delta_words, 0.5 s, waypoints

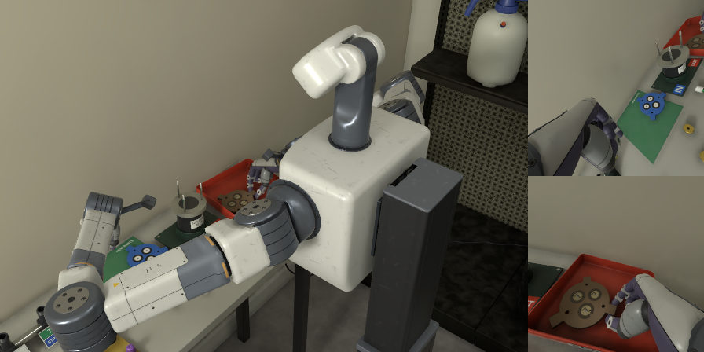R -40 1206 1505, -33 91 -24, -58 0 81, 9, tips 15 30 124, 16 63 125, 7 45 62, -10 43 56, -22 42 50. L -371 1044 1101, 0 100 0, 43 0 -90, 0, tips 21 -44 80, 17 -48 124, 6 -44 74, -10 -40 66, -22 -39 59. Base. Camera 1227, -1 61 80, 100 1 0

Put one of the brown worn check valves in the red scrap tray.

R right 3 up 40 near 3 open 8t499494500i499507500m500497509r500498510l500497508 L right 0t500500500i500500500m500500500r500500500l500500500
